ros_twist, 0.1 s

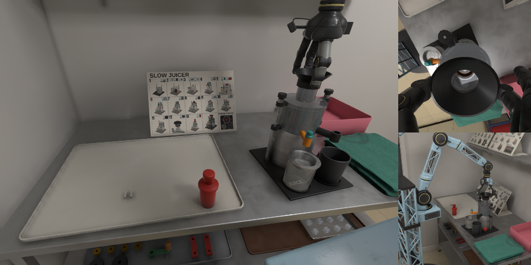R 597 -189 338, -1 -1 -100, 87 -50 0, 84, tips 0 -59 175, 30 95 176, 0 49 177, -30 95 176. Camera 83 333 500, 83 -24 -51, -28 -96 1

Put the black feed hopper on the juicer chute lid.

twist: {linear: {x: 0.000, y: 0.000, z: 0.000}, angular: {x: 0.00, y: 0.00, z: 0.00}}
gripper: {position: 0.087}
thumb: {thumb_x: 0.000, thumb_y: 0.000, thumb_z: 0.000}
index: {index_x: 0.000, index_y: 0.000, index_z: 0.000}
middle: {middle_x: 0.000, middle_y: 0.023, middle_z: -0.003}
ring: {ring_x: 0.000, ring_y: 0.000, ring_z: 0.000}
